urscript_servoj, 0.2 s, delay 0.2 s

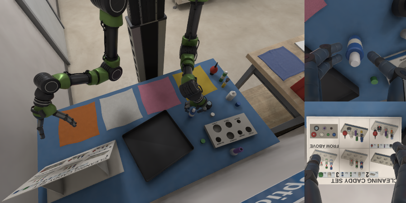R joints 64 12 117 9 -76 -145, 389 -656 1057, 55 0 -83, -8 100 -5, 126, tips 0 -75 146, 12 74 147, -12 74 147. L joints -30 10 99 -41 -101 -107, 504 61 908, 0 0 -100, 58 82 0, 45, tips 0 31 144, 12 -31 146, -12 -31 146. Torso joints 675. Base. Camera 765 -294 1738, -44 15 -88, 37 93 -3
servoj([1.1160, 0.2057, 2.0351, 0.1511, -1.3313, -2.5240]) # right
rq_move(0) # right
set_thumb([0.000, -0.075, 0.146]) # right
set_index([0.012, 0.074, 0.147]) # right
set_middle([-0.012, 0.074, 0.147]) # right
servoj([-0.5164, 0.1761, 1.7306, -0.7119, -1.7651, -1.8630]) # left
rq_move(164) # left
set_thumb([0.000, 0.031, 0.144]) # left
set_index([0.012, -0.031, 0.146]) # left
set_middle([-0.012, -0.031, 0.146]) # left
set_torso([0.675])
set_base([0.000, 0.000, 0.0000])

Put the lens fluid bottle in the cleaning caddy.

servoj([-0.5158, 0.1671, 1.6836, -0.7052, -1.7199, -1.8248]) # left
rq_move(154) # left
set_thumb([0.000, 0.034, 0.146]) # left
set_index([0.012, -0.033, 0.147]) # left
set_middle([-0.012, -0.033, 0.147]) # left
set_base([0.000, 0.000, 0.0001])
